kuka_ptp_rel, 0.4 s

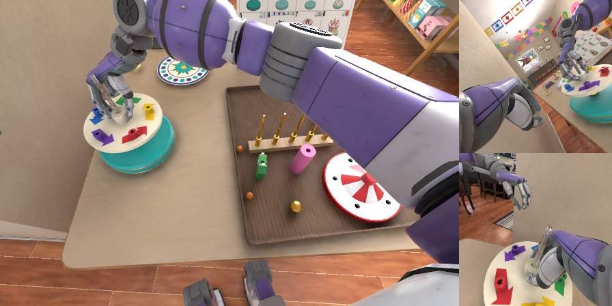R joints 108 6 -74 59 99 -64 -16, 559 135 867, -31 13 -94, 39 92 0, 28, tips 15 25 124, 23 68 125, 6 68 125, -10 43 56. L joints 95 94 -79 108 149 -16 -67, 519 362 909, 43 -24 -87, -76 42 -50, 10, tips 15 -34 125, 21 -60 126, 4 -59 125, -12 -60 122. Torso joints 342. Base. Head -18 59. Camera 174 -21 1205, 48 -16 -86, -31 -95 0

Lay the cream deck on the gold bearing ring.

R: PTP_REL {A1 -3.98, A2 -1.17, A3 -1.08, A4 -3.52, A5 -0.59, A6 2.92, A7 -4.42}
R: GRIP(12.8)
L: PTP_REL {A1 0.00, A2 0.02, A3 0.03, A4 0.02, A5 -0.05, A6 0.00, A7 0.06}
L: GRIP(10.5)
